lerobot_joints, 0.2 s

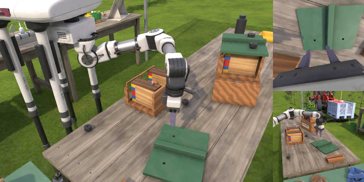R joints -25 103 88 90 77 92 -77, 752 -198 128, -1 0 -100, 20 -98 0, 50. Torso joints 572. Base. Camera 905 -844 672, -36 77 -53, 91 40 -5
{"j1.pos": -24.7, "j2.pos": 102.6, "j3.pos": 88.1, "j4.pos": 89.9, "j5.pos": 77.2, "j6.pos": 92.2, "j7.pos": -77.5, "grip.pos": 46, "t1.pos": 571.5, "forward.pos": 0.0, "left.pos": 0.0, "turn_left.pos": 0.0}

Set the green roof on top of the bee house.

{"j1.pos": -16.9, "j2.pos": 99.6, "j3.pos": 90.9, "j4.pos": 80.1, "j5.pos": 80.3, "j6.pos": 90.4, "j7.pos": -67.7, "grip.pos": 46, "t1.pos": 571.6, "forward.pos": 0.0, "left.pos": 0.1, "turn_left.pos": 0.0}
